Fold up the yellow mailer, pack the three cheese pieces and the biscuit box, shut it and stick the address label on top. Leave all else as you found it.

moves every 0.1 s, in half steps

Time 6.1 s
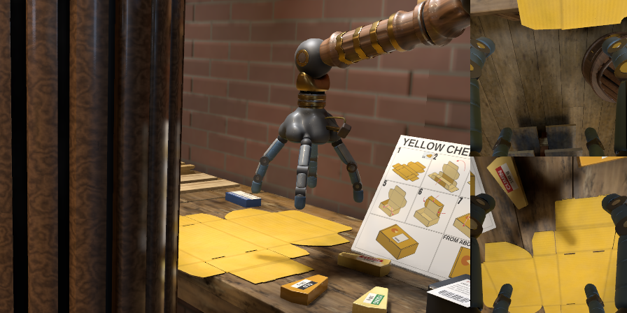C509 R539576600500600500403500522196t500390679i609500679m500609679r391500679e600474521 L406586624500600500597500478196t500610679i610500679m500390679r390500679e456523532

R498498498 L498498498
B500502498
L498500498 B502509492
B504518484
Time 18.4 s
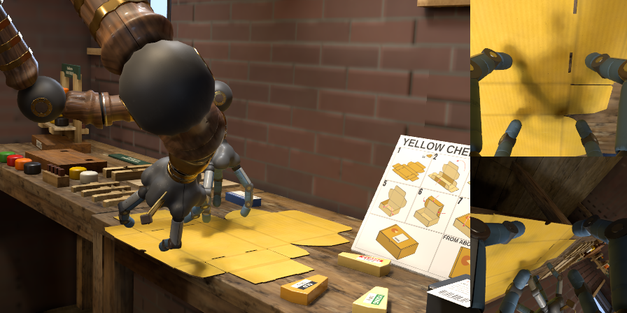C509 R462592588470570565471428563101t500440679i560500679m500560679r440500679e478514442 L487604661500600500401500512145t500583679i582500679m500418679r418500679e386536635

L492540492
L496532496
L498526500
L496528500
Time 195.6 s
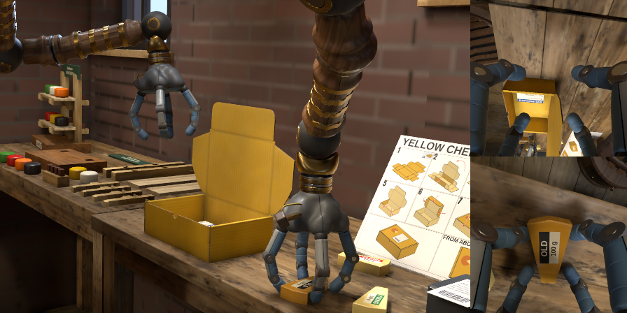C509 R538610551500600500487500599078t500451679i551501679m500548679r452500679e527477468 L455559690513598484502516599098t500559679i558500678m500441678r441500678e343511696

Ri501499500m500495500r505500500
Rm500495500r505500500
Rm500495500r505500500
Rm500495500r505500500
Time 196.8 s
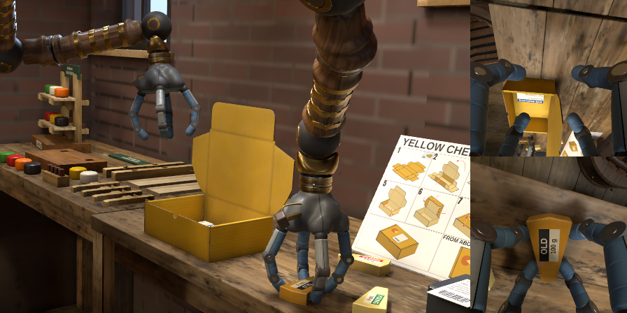C509 R538610551500600500487500599064t500450679i552500679m501534679r466499680e527477468 L455559690513598484502516599098t500559679i558500678m500441678r441500678e343511696

Rt500509497i486500496m499489494r511501494
Ri489499497
Ri492498498m498491496
Rm497491497r509503497
Rm496492497r508504497
R498496498i493497498
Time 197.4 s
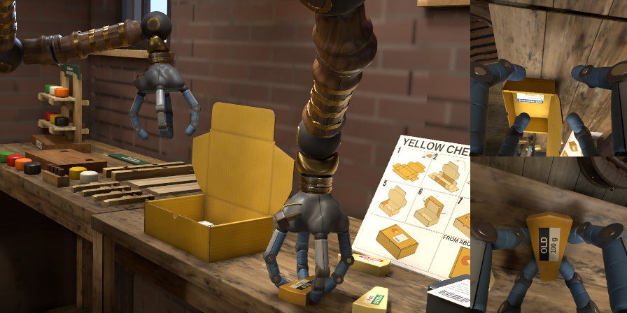C509 R538610551500600500487500599058t500454678i546502678m502531677r469498677e527477468 L455559690513598484502516599098t500559679i558500678m500441678r441500678e343511696

R498484498
R498466498
R498442498502500494500
R496422500506500490500i493496499m495492497r508505497
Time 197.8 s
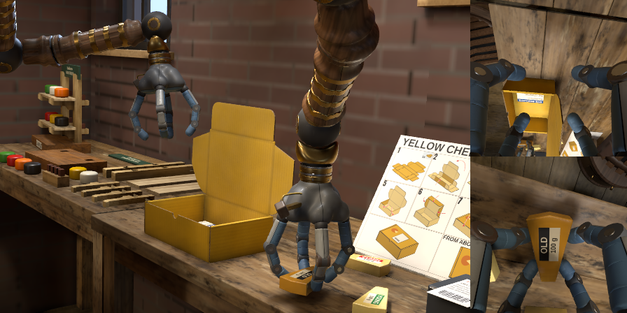C509 R538603550502600501487500599058t500454678i546502678m502532677r468498677e527472465 L455559690513598484502516599098t500559679i558500678m500441678r441500678e343511696

R488408504507500486500
R479408515507502484500e499458474
R461430539508504488500i493495497m494491496r508506496e504484500
R446456562508506492500e507516520
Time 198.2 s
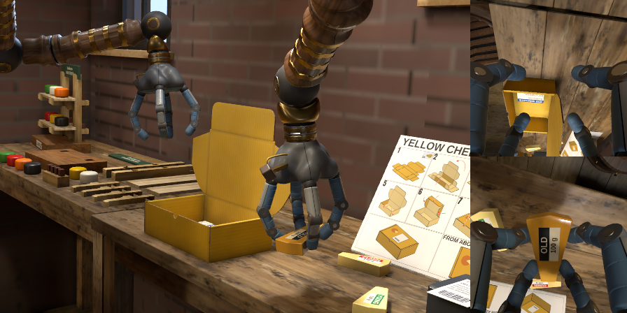C509 R534585555513599506488495599058t500454678i546502678m502532678r468498678e527465459 L454558690514598484502516599098t500559679i558500678m500441678r441500678e343511696

R435478574508508496500e509538540
R433492577508508500500e508548550
R433496579508508500500e506554558
R431498577508508500500i494494498m493492496r509507496e504554562
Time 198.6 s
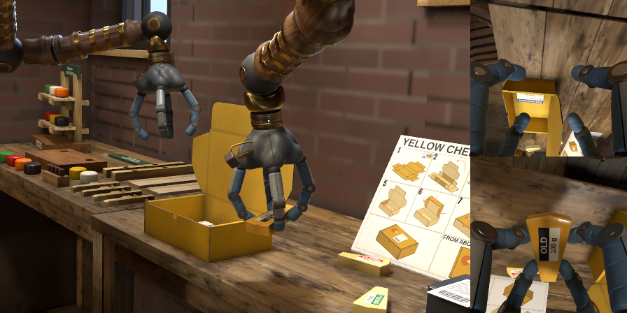C509 R520582572515598511494490599058t500454678i546501677m502531677r468498677e528474469 L455559690513598484502516599098t500559679i558500678m500441678r441500678e343511696

R431498577508508502500e504550566
R433496577506506504500e501550570
R433496577506506504500e499550572
R435498576506508504500
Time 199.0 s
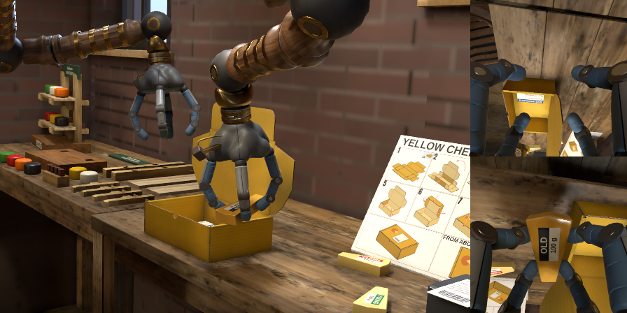C509 R507582587514598514499486599058t500454678i546501677m502532677r468498677e529485484 L455559690513598484502516599098t500559679i558500678m500441678r441500678e343511696

R435498576506508504500
R435496576506506506500
R437496570504506506500e489536576
R444496562504506504500e489528570
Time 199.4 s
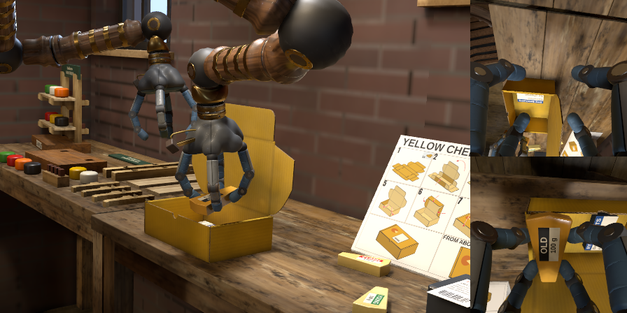C509 R491581606511598517506482598058t500454678i546501677m502532677r468498677e526495501 L454559690513598484502516599098t500559679i558500678m500441678r441500678e343511696

R460496546504504504500
R473498529
R488498512502502500500i495493499m492492497r508508497
R496498500
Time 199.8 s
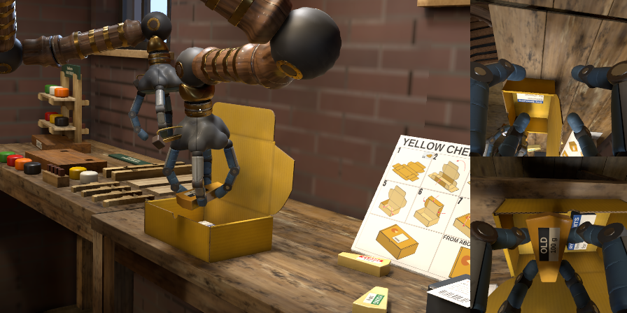C509 R484581614510598518509481598058t500454678i546501678m502532677r468498677e524499509 L454559690513598484502516599098t500559679i558500678m500441678r441500678e343511696

R500498496502500500500
hold
R500500498500500502500
R506506504496500504500
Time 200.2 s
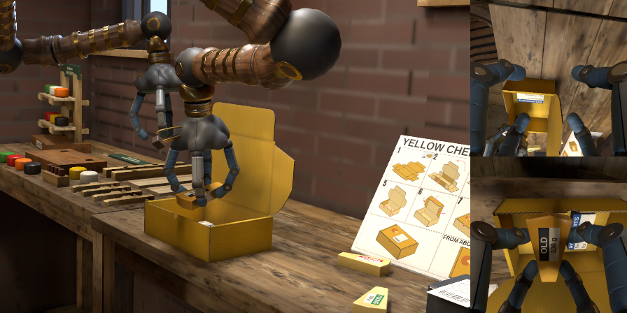C509 R484581614510598519509481598058t500454678i547501678m502532677r468499678e524499508 L454559690513598484502516599098t500559679i558500678m500441678r441500678e343511696

R514516511490500506500
R527530521482502509500
R533544529476502511500
R529566525480502511500
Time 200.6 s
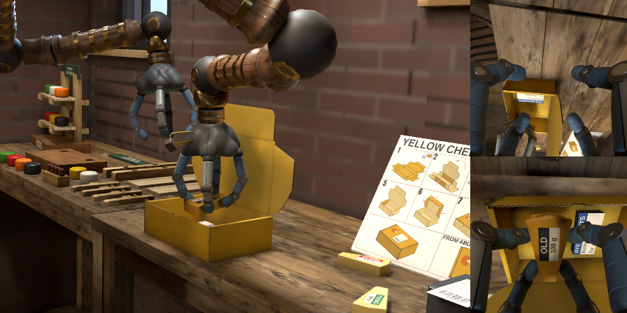C509 R490588618503600506511494599058t500454678i547501678m502532678r468499678e524499518 L454559690513598484502516599098t500559679i558500678m500441678r441500678e343511696

R519584515488502506500e480522545
R508580506e479524529
R502562500500500500500
R500544496
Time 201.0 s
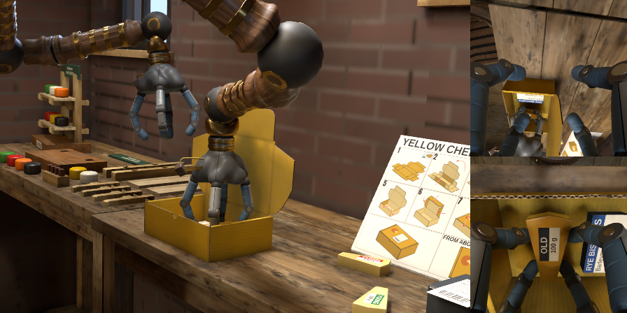C509 R492605621500600500512500599058t500454678i547501678m502532678r468499678e519504524 L455559690513598484502516599098t500559679i558500678m500441678r441500678e343511696

R498530496
R500514498
hold
hold
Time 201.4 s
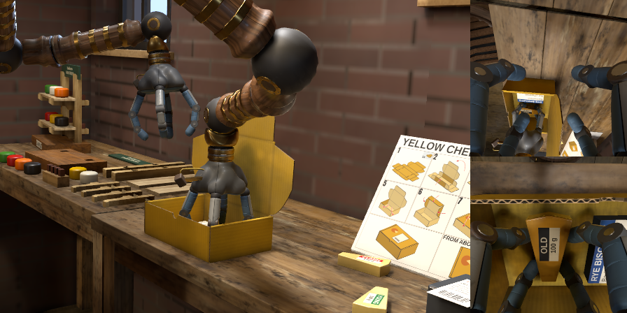C509 R492610621500600500512500599058t500454678i547501678m502532678r468499678e518506524 L454559690513598484502516599098t500559679i558500678m500441678r441500678e343511696

hold
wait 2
R498496496
hold
R500498496
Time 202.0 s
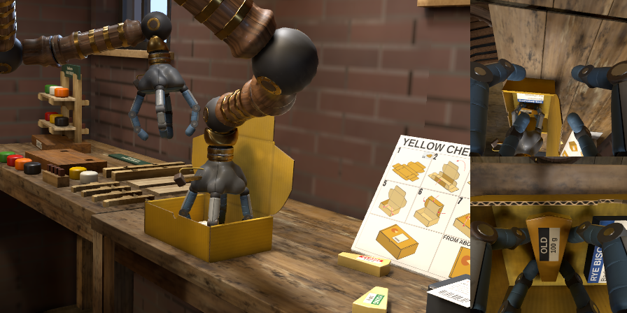C509 R492609620500600500512500599058t500454678i547501678m502532678r468499678e518506524 L454559690513598484502516599098t500559679i558500678m500441678r441500678e343511696

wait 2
Ri496496499m496494498r506504498 Lt500498500i498500500m500502500r502500500
Rt500502499i499498499m498498499r502502499 Lt500492500i493500500m500507500r508500500
Rt500499500i501500500m500501500r499500500 Lt500489500i489500500m500511500r511500500
Rt500498500i501500500 Lt500489500i489500500m500511500r511500500
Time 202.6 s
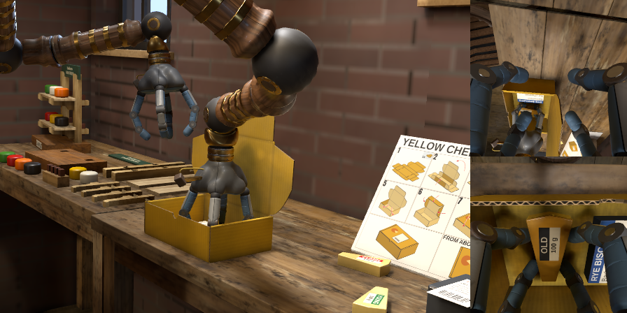C509 R492609620500600500512500599060t500453678i548502678m503533678r468498678e518506524 L454559690513598484502516599082t500550679i551500678m500448678r449500678e343511696

Rt500498500i502499500m499502500r498501500 Lt500491500i490500500m500511500r510500500
Rt500497500i503499500m499503500r497501500 Lt500498500i497500500m500503500r504500500
Rt500494500i506499500m499508500r492501500 Lt500499500r501500500
Rt500488501i512499501m498519501r480501501 Li501500500m500499500
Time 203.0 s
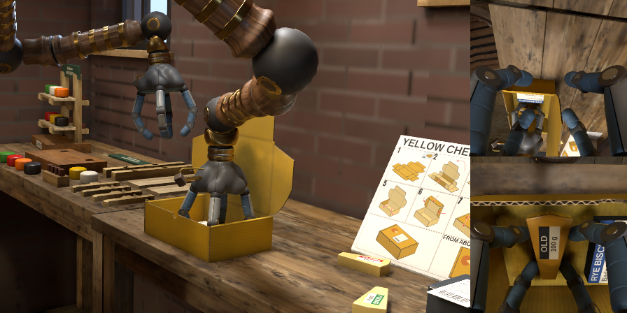C509 R492609620500600500512500599070t500448678i552501678m502538678r463499678e518506524 L454559690513598484502516599072t500546679i546500678m500454678r454500679e343511696

Rt500484501i516499501m498526501r474501501 Lt500496499i496500499m500505499r504500499
Rt500481501i519499501m499527501r473501501 Lt500499500i499500500m500501500r502500500
Rt500481500i519499500m499524500r476501500 Lr501500500
Rt500482500i519500500m500521500r479500500 Lt500497499i496500499m500504499r505500499
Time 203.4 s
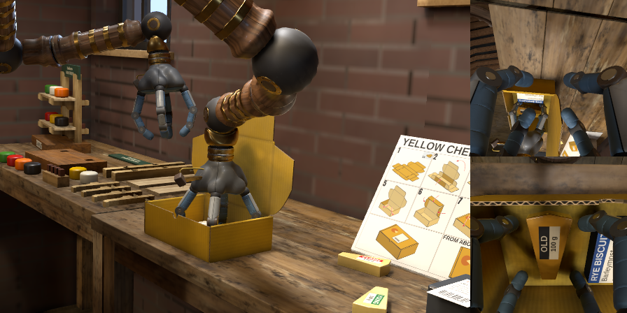C509 R492609620500600500512500599122t500426679i573500679m500568679r432500679e518506524 L454559690513598484502516599069t500544678i544500678m500456678r456500678e343511696

Rt500489500i512500500 Lt500501500i501500500m500499500r499500500
Rt500496500i506500500m500508500 Lt500498499i496500499m500504499r504500499
Rt500502500 Lt500500501i501500501m500499501r499500501
Ri499500500 Lt500499500i499500500m500501500r502500500
Ri498500500 Lt500497500i495500499m500505499r506500499
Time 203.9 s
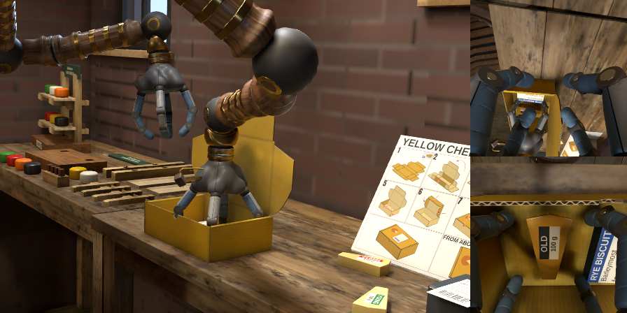C509 R492609620500600500512500599138t500421679i581500679m500578679r422500679e518506524 L454559690513598484502516599065t500542678i543500678m500457678r458500678e343511696

Lt500500501i500500501m500500501r499500501
Lt500498500i498500500m500502500r502500500
Lt500502500i503500501m500497501r496500501
R500496498 Lt500501500
R498494498
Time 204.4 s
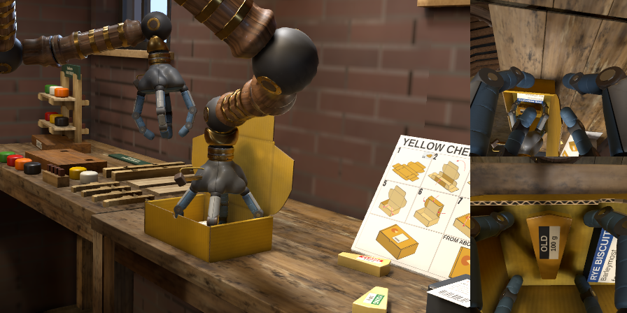C509 R492609620500600500512500599138t500421679i580500679m500578679r422500679e518506524 L454559690513598484502516599065t500542678i542500678m500458678r458500679e343511696

R498490496
R498474494502500496500
R496454494506500494500
R488430490510500492500e521474479
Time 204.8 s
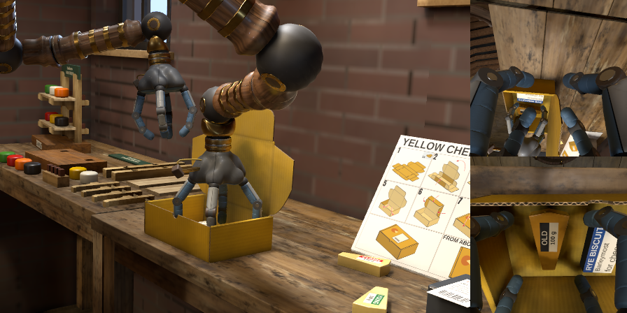C509 R492602620503600503512497599138t500421679i580500679m500578679r422500679e519505522 L455559690513598484502516599066t500542679i543500678m500457678r458500679e343511696

R483412483512500490500e527468469
R481408467518498491500e524472445
R488416450520496491500e521474421
R524444437512492494500e521466415
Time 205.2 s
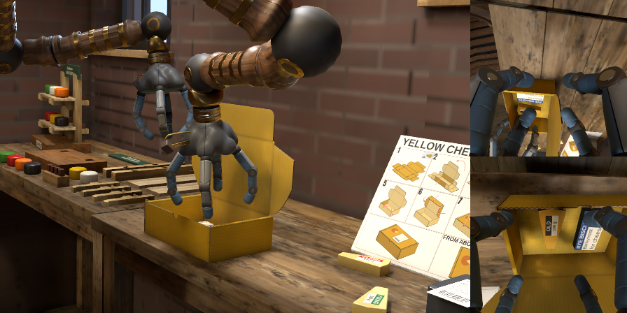C509 R489583613510598516509483598138t500421679i580500679m500578679r422500679e525498510 L454559690514598484502516599066t500542679i543500678m500457678r457500679e343511696

R564474432504490494500e523454419
R586492433498488496500
R590498437494488496500
R590500437494488494500
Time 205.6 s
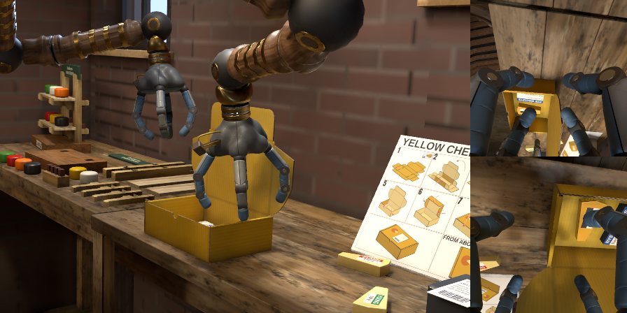C509 R508581599513598515499485599138t500421679i580500679m500578679r422500679e529488493 L455559690514598484502516599066t500542679i543500678m500457678r457500679e343511696

R588500435494488494500
R586498431494488494500e512444448
R583498429494488496500
R581500427494488496500
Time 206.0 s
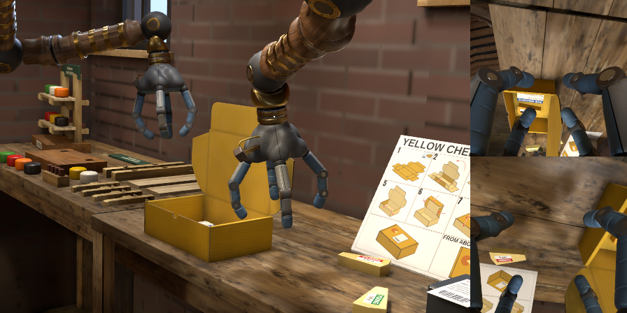C509 R527581584515598513489489599138t500421679i580500679m500578679r422500679e531477480 L454559690514598484502516599066t500542679i543500678m500457678r457500679e343511696

R577500423492488496500
R573500419492488498500
R569500415494488498500e496452454
R567502412494488498500
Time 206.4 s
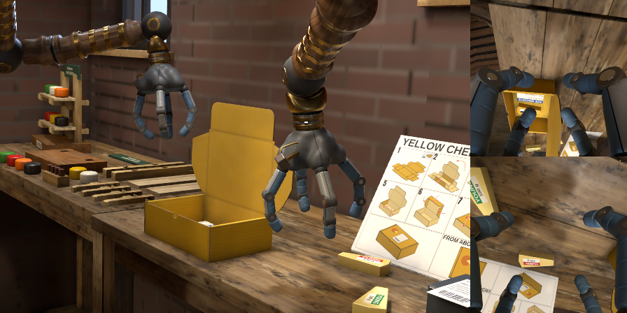C509 R543582566515598509480494598138t500421679i580500679m500578679r422500679e530467468 L455559690514598484502516599066t500542679i543500678m500457678r457500679e343511696

R563502412494488498500
R561502410492488498500
R561500412492488498500e491464466
R559500418494490500500e493462472
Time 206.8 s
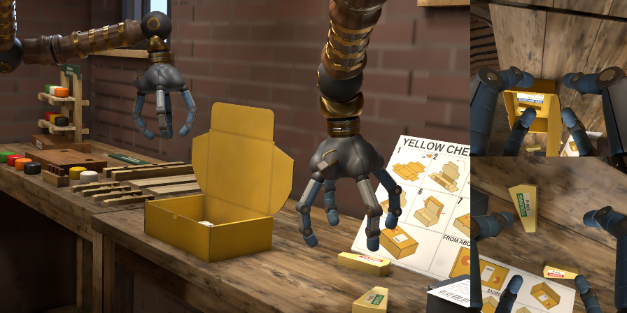C509 R557582547515599505471499596138t500421679i580500679m500578679r422500679e527458457 L455559690514598484502516599066t500542679i543500678m500457678r457500679e343511696

R551502424494490500500
R540500443
R525498461496496498500
R511500480
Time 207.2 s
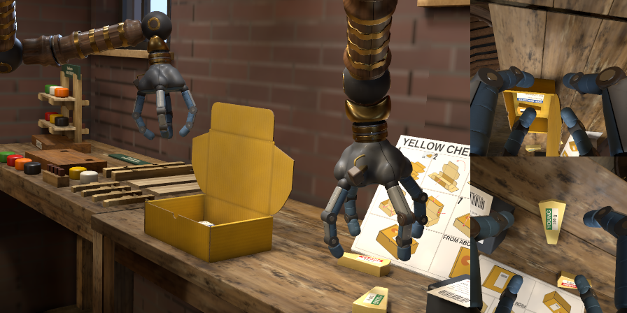C509 R565583536515599503466502594138t500421679i580500679m500578679r422500679e526453452 L455559690513598484502516599066t500542679i543500678m500457678r457500679e343511696

hold
R498498500500500500500
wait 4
R496500500
R496500502
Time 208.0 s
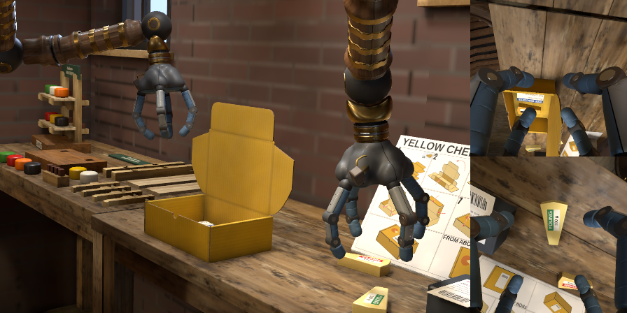C509 R565583536515599503466502594138t500421679i580500679m500578679r422500679e526453452 L455559690513598484502516599066t500542679i543500678m500457678r457500679e343511696

hold
hold
hold
R498516496500500504500t500505500i495500500m500495500r505500500
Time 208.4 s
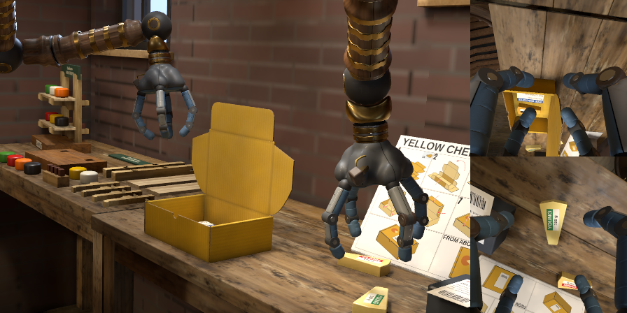C509 R565583536515599503466502594138t500421679i580500679m500578679r422500679e526454452 L455559690513598484502516599066t500542679i543500678m500457678r457500679e343511696

R498536492498500508500t500511500i490500500m500489500r511500500
R500562488497500514500t500511500i489500500m500488500r512500500
R501580486497500518500t500501500i500500499m500499500r501500500e509552538
R500584488497500516500t500504499i494500499m500494499r506500499e507556540
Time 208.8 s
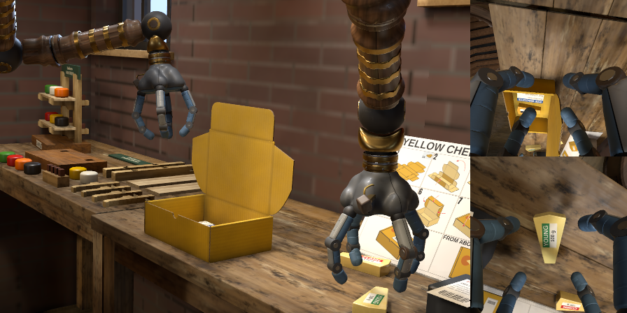C509 R565596534505600501466500594118t500431679i571500679m500569679r432500679e527462457 L455559690513598484502516599066t500542679i543500678m500457678r457500679e343511696

R498574490496498510500t500502500i498500500m500498500r502500500
R496558494t500505500i495500500m500496500r504500500e488560512
R498540496500500500500t500501500m500498500r502500500e482558501
R498518498t500505499i492500499m500492499r508500499e488536500
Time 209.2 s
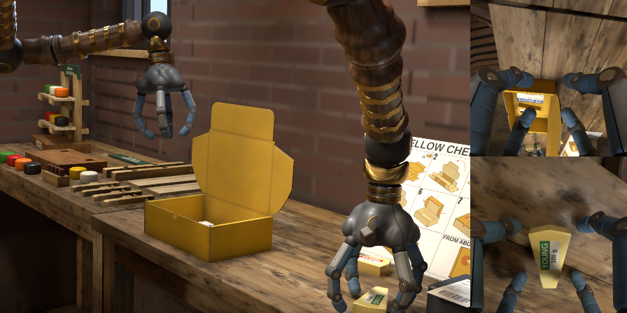C509 R565610532499600500465500594113t500434679i567500679m500566679r434500679e525474460 L455559690513598484502516599066t500542679i543500678m500457678r457500679e343511696

R498504500t500501500i499500500m500499500r501500500
Ri499500500m500501500r499500500
hold
hold
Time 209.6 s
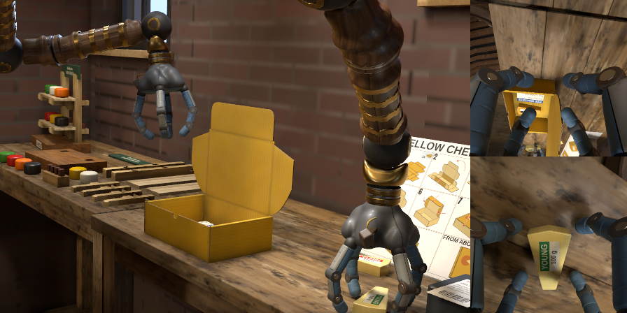C509 R565610532500600500465500594111t500435679i565500679m500565679r435500678e524476460 L455559690513598484502516599066t500542679i543500678m500457678r457500679e343511696

hold
Rt500505500i495500500m500495500r505500500
hold
Rt500505500
Rt500505500i495500500m500495500r505500500
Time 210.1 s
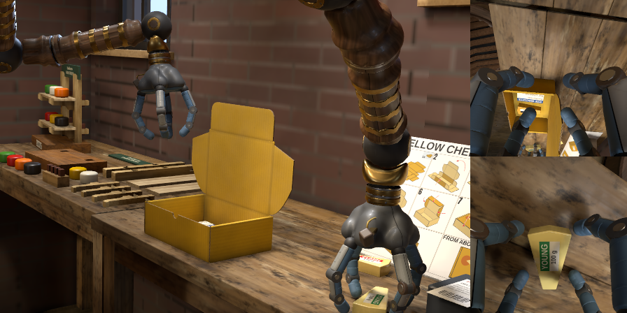C509 R565610532500600500465500594103t500439679i561500679m500561679r439500679e524475460 L455559690513598484502516599066t500542679i543500678m500457678r457500679e343511696

Rt500505500i495500500m500495500r505500500
Rt500505500m500495500
Rt500505500i495500500m500495500r505500500
R498498498t500505500i495500500m500495500r504500500
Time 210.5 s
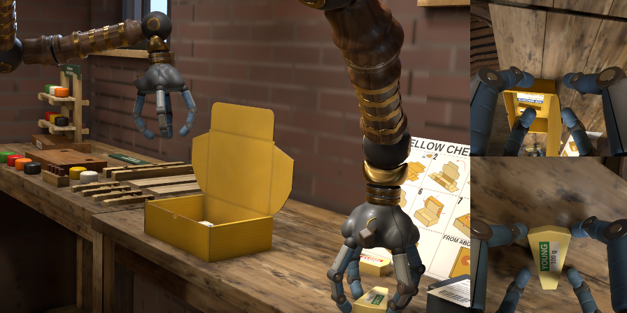C509 R565610532500600500465500594092t500445679i557500679m500556679r444500679e524475460 L455559690513598484502516599066t500542679i543500678m500457678r457500679e343511696

Rt500505500m500495500r504500500
Rt500499500i501500500m500495500r504500500
Rm500495500r504500500
Rm500495500r504500500
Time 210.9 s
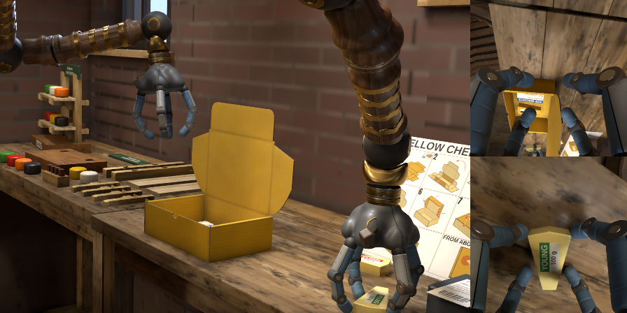C509 R565610532500600500465500594085t500446679i556501679m500550679r449500679e524475460 L455559690513598484502516599066t500542679i543500678m500457678r457500679e343511696

Rm500495500r504500500
Rm500495500r504500500
Rm500495500r504500500
Rm500495500r504500500
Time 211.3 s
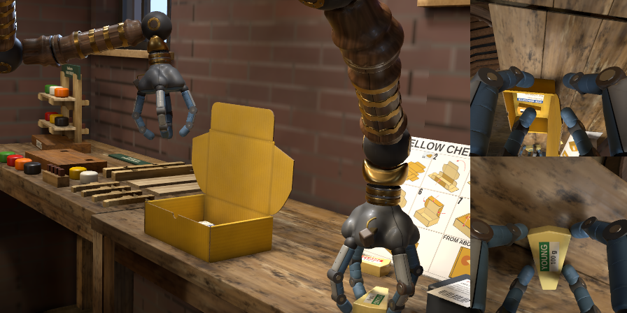C509 R565610532500600500465500594080t500445679i556500679m500545679r453500678e524475460 L455559690513598484502516599066t500542679i543500678m500457678r457500679e343511696

Rm500496500r504500500
Rm500495500r504500500
Rm500495500r504500500
Rr504500500
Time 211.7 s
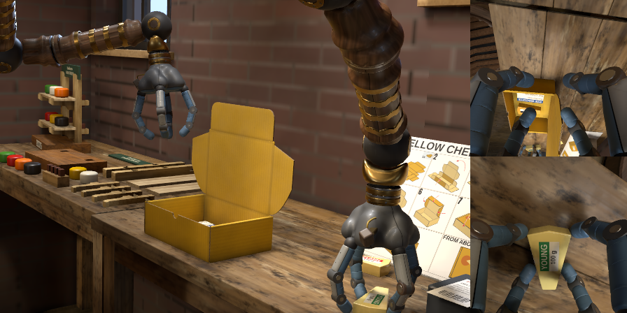C509 R565610532500600500465500594075t500445679i556500679m500540679r458500678e524475460 L455559690513598484502516599066t500542679i543500678m500457678r457500679e343511696

Rm500495500r504500500
Rm500495500r504500500
Rm499500500r504500500
Rt500503499i496500499m500497498r503501499
Rt500506498i491500498m499493496r507501497
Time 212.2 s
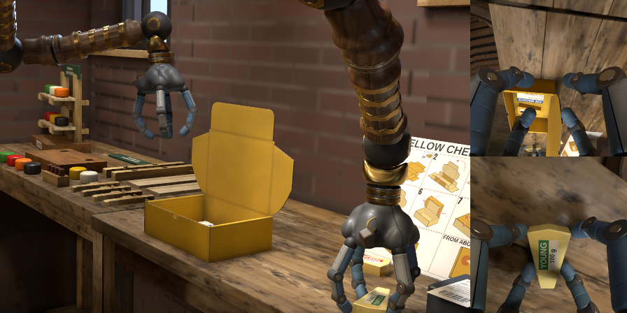C509 R565610532500600500465500594072t500445679i556500679m501537679r461499679e524475460 L455559690513598484502516599066t500542679i543500678m500457678r457500679e343511696

Rt500509498i487500497m499488495r511501495
Rr510501496
Ri492498499
Ri494497499m497491497r508503497
Rr508504497
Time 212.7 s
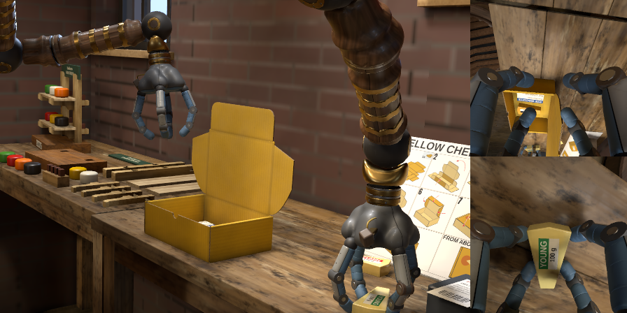C509 R565610532500600500465500594065t500449678i550502678m502533677r464498677e524475460 L455559690513598484502516599066t500542679i543500678m500457678r457500679e343511696

Rm496491497
hold
hold
Ri494496498m495491496r508505497
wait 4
R498480500i494495499m494492497r508506498
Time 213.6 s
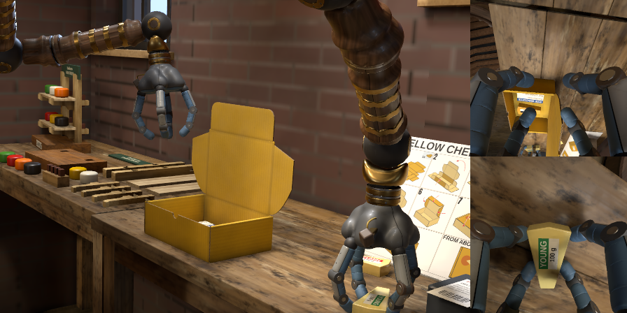C509 R565610532500600500465500594065t500449678i550501678m502533677r464498677e524475460 L455559690513598484502516599066t500542679i543500678m500457678r457500679e343511696

R498460500
R498434500502500494500
R494414500502500490500
R484402509504502488500i494494498m493491496r508507496e499436466
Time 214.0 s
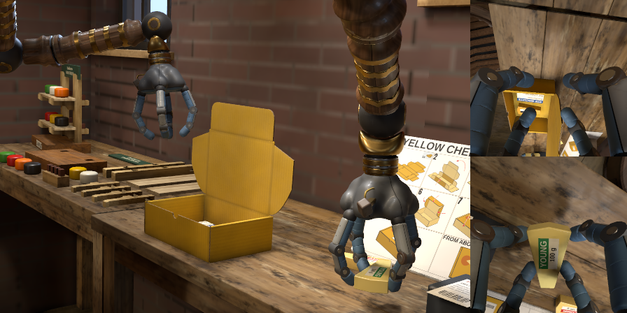C509 R564595533505600501465501594065t500449678i550501678m502534678r464498678e524467454 L455559690513598484502516599066t500542679i543500678m500457678r457500679e343511696

R471408523506504488500e499444474
R450434546506508490500e500476490
R430464567506512494500e504508510
R423486577508512496500e507530524
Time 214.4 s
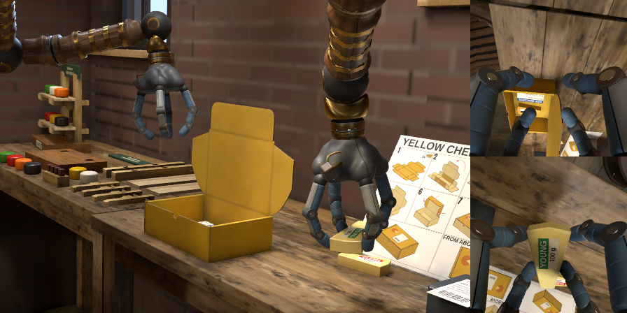C509 R553582544513599505472499596065t500449678i550501678m502533678r464498677e524460451 L454559690513598484502516599066t500542679i543500678m500457678r457500679e343511696

R423494579508512498500e507540530
R421496579508512500500e507546536
R419498577508512500500i495494499m492491497r508508497e507548540
R421498577508512498500
